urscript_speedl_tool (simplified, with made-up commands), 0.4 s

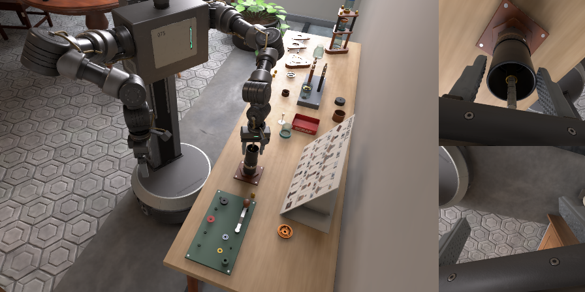R -230 802 726, 0 100 0, 10 0 -100, 110. L 164 902 881, 0 100 0, -100 0 -3, 61. Base. Camera 1764, 2 70 71, 100 -3 0

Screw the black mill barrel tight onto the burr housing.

right: speedl(in_tool([0.000, 0.000, 0.000, 0.00, 0.00, 0.00]), a=5)
right: rq_move(0)
left: speedl(in_tool([-0.002, -0.003, 0.000, 0.00, 0.00, -2.13]), a=5)
left: rq_move(114)
set_base([0.000, 0.000, 0.000])
